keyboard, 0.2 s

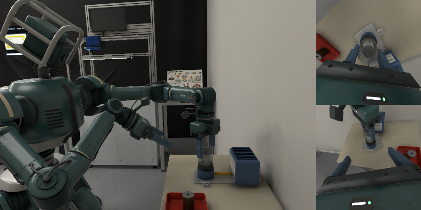R 8 288 829, 80 58 18, 22 0 -98, 110. L 160 356 852, 1 100 0, 79 0 62, 52. Base. Camera 457, -1 20 98, 100 4 0

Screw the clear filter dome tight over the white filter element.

L> z15
